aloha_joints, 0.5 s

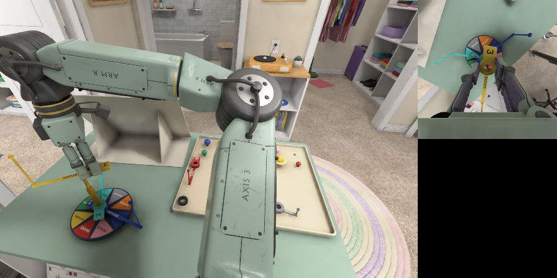R joints 23 117 -74 102 -60 99 150, 590 256 204, -1 -1 -100, -91 -42 1, 31. Torso joints 539. Base. Camera 242 -6 532, 79 -6 -61, -7 -100 0
[0.395, 2.037, -1.291, 1.775, -1.045, 1.733, 2.621, 0.26, 0.539, 0.000, 0.000, 0.000]

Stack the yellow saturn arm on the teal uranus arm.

[0.316, 2.028, -1.346, 1.746, -1.074, 1.694, 2.645, 0.22, 0.539, 0.000, 0.000, 0.000]
